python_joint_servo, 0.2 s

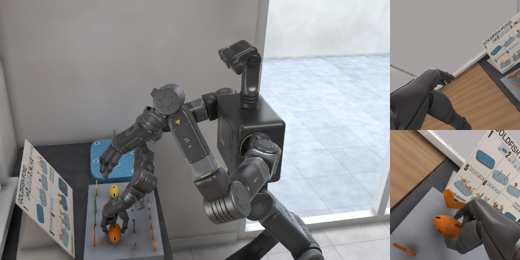R joints 79 -3 -97 79 -140 81 -87, 502 117 64, 2 -1 -100, 100 -5 2, 24, tips 15 19 124, 15 73 125, 7 43 72, -10 40 64, -21 39 57. L joints 99 55 -39 90 72 -115 23, 455 381 482, 0 0 -100, -100 0 0, 96, tips 15 12 123, 21 -106 124, 4 -106 125, -13 -107 122, -28 -104 102. Torso joints 302. Base. Camera 500 1346 1089, -20 -87 -46, -98 20 3
right.servo_j([1.387, -0.050, -1.700, 1.378, -2.440, 1.419, -1.526])
right.gripper.move(0.024)
right.move_thumb(0.015, 0.019, 0.124)
right.move_index(0.015, 0.073, 0.125)
right.move_middle(0.007, 0.043, 0.072)
right.move_ring(-0.010, 0.040, 0.064)
right.move_little(-0.021, 0.039, 0.057)
left.servo_j([1.735, 0.959, -0.674, 1.566, 1.252, -2.013, 0.405])
left.gripper.move(0.096)
left.move_thumb(0.015, 0.012, 0.123)
left.move_index(0.021, -0.106, 0.124)
left.move_middle(0.004, -0.106, 0.125)
left.move_ring(-0.013, -0.107, 0.122)
left.move_little(-0.028, -0.104, 0.102)
torso.move(0.302)
base.move(0.000, 0.000, 0.000)

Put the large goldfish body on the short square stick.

right.servo_j([1.394, -0.050, -1.695, 1.386, -2.434, 1.428, -1.526])
right.gripper.move(0.009)
right.move_thumb(0.016, 0.033, 0.121)
right.move_index(0.017, 0.060, 0.122)
right.move_middle(0.007, 0.043, 0.069)
right.move_ring(-0.010, 0.040, 0.061)
right.move_little(-0.020, 0.040, 0.055)
